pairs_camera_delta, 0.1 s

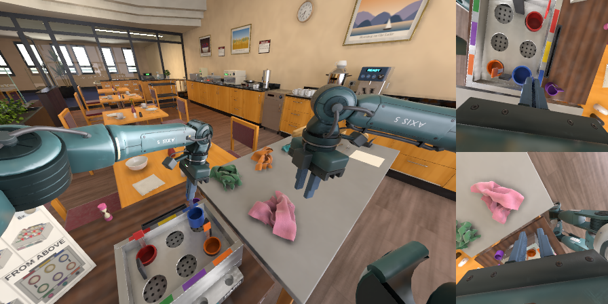R 191 92 381, 0 87 49, 31 46 -83, 22. L -122 136 491, -20 92 35, -60 -40 69, 3. Base. Camera 582, 0 -87 -49

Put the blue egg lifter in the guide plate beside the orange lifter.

R: position x=+0 y=+0 z=+0 | L: position x=+4 y=+10 z=+10 rotation rx=+0.0 ry=+0.4 rz=+0.2 grip=-3 | base forward=+0 left=+0 turn_left=+0.0
